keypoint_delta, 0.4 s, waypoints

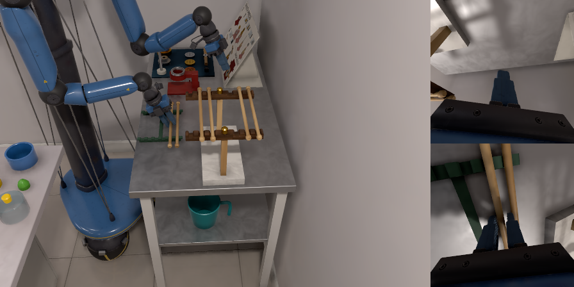R -179 965 1209, 42 91 3, 91 -42 6, 20. L 51 773 1339, 43 89 -16, 36 0 93, 0. Base. Camera 989, 1 67 74, 100 -1 0

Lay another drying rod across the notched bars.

R498501500520492502484508500 L500500500 B500500500
